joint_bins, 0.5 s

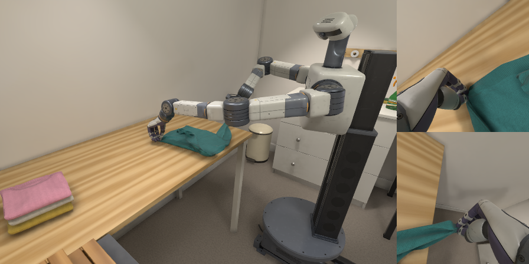R joints 96 33 -111 115 -122 95 -50, 510 -156 804, 0 0 -100, 71 -70 0, 0, tips 13 39 125, 22 50 126, 3 49 126, -12 47 121, -27 49 109. L joints 82 25 -89 40 83 -46 7, 794 251 797, 0 0 -100, -98 18 0, 0, tips 14 -41 125, 21 -54 126, 5 -46 123, -13 -47 122, -28 -49 110. Torso joints 576. Base. Camera 232 1142 1315, 33 -85 -42, -93 -36 1

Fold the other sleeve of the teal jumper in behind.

128 128 128 129 128 128 128 1 128 128 128 128 128 128 128 128 128 128 128 128 128 128 128 133 130 122 139 117 125 139 0 128 128 128 128 128 128 128 128 128 128 128 128 128 128 128 128 128 128 128
